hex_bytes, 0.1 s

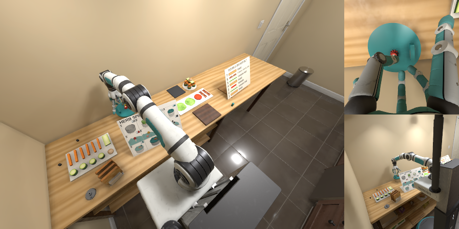R -418 718 677, 0 100 2, -90 -1 43, 30, tips 0 -23 147, 106 -34 136, 13 18 146, -13 18 147, -109 -35 133. Base. Camera 1740, 0 79 61, 100 0 0

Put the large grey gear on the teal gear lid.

94D7D67A380A8128B7CEF800800800800800800800800800800800800800800800800800800
